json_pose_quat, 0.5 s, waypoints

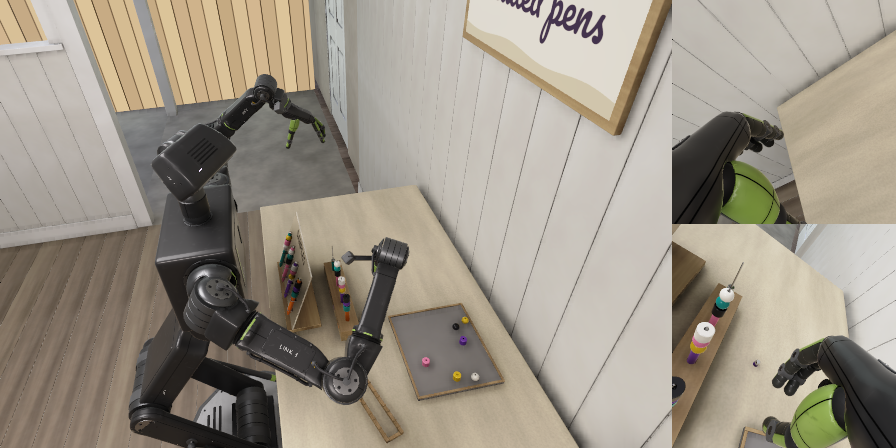R 456 -71 159, -1 0 -100, 20 98 0, 30, tips 16 25 124, 24 69 126, 6 69 126, -10 40 66, -21 39 59. L 339 432 347, 0 0 -100, -99 -10 0, 96, tips 15 12 123, 21 -106 124, 4 -106 125, -13 -107 122, -28 -104 102. Base. Camera 205 -893 1035, 13 78 -62, 98 -20 -5
{"right": {"position": [0.456, -0.071, 0.159], "rotation": [0.004, -0.103, -0.995, 0.001], "gripper": 0.030, "thumb": [0.016, 0.025, 0.124], "index": [0.024, 0.069, 0.126], "middle": [0.006, 0.069, 0.126], "ring": [-0.010, 0.040, 0.066], "little": [-0.021, 0.039, 0.059]}, "left": {"position": [0.339, 0.432, 0.347], "rotation": [0.000, -0.742, 0.670, -0.001], "gripper": 0.096, "thumb": [0.015, 0.012, 0.123], "index": [0.021, -0.106, 0.124], "middle": [0.004, -0.106, 0.125], "ring": [-0.013, -0.107, 0.122], "little": [-0.028, -0.104, 0.102]}, "base": [0.000, 0.000, 0.000]}

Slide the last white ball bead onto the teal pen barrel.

{"right": {"position": [0.567, -0.224, 0.126], "rotation": [0.003, -0.358, -0.934, 0.004], "index": [0.023, 0.069, 0.126], "middle": [0.006, 0.070, 0.125], "little": [-0.022, 0.039, 0.059]}, "left": {"rotation": [0.001, -0.742, 0.670, -0.001]}}
